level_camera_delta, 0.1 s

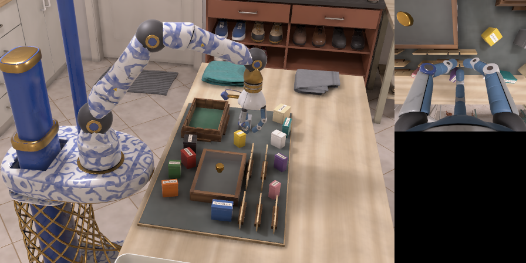R 180 888 1364, 0 100 0, 66 1 75, 15, tips 0 -16 147, 13 7 147, -13 7 147. Base. Camera 1038, 0 55 83, 100 0 0

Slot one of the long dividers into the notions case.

R510541516500500499501t500500500i501501500m499501500 B500500500
